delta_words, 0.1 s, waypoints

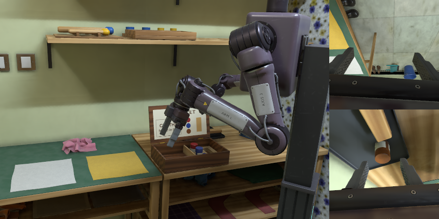R 228 555 1756, -43 90 -1, 3 0 -100, 58. L 23 408 1079, -37 92 -9, 22 0 -97, 110. Base. Camera 662, 1 27 96, 100 -4 0

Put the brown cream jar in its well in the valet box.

R left 18 up 2 away 6 ccw 2 L right 1 near 1 tipaway 0 B500499500
